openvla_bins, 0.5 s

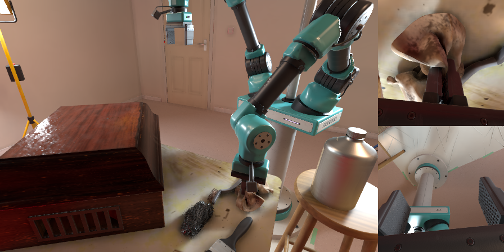R -39 -347 831, 1 90 43, -73 -29 62, 94. L 177 190 617, 1 90 43, -91 -17 38, 4. Camera 471, -1 -90 -43

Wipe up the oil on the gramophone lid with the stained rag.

128 128 128 128 128 128 255 128 134 131 128 128 128 17
